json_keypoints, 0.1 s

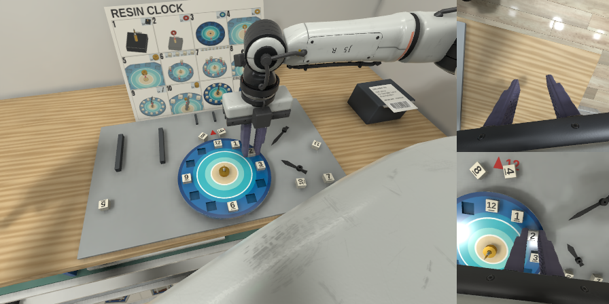R 392 -267 49, 0 0 -100, -34 -94 0, 19. L 505 316 127, 1 0 -100, -5 100 0, 50. Base. Head -32 52. Camera 134 -40 476, 52 -33 -79, -53 -85 0
{"right": {"points": [392.1, -266.1, 169.1, 398.8, -248.3, 49.1, 385.6, -284.9, 49.2]}, "left": {"points": [504.3, 316.0, 247.1, 503.0, 351.0, 127.1, 506.9, 280.9, 127.2]}, "base": [0.0, 0.0, 0.000], "head": [-0.557, 0.908]}

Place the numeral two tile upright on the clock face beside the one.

{"right": {"points": [392.2, -266.5, 168.3, 401.2, -241.4, 48.3, 383.0, -292.1, 48.4]}, "left": {"points": [504.4, 315.9, 247.1, 503.2, 350.9, 127.1, 507.0, 280.8, 127.2]}, "base": [-0.2, 0.0, 0.000]}
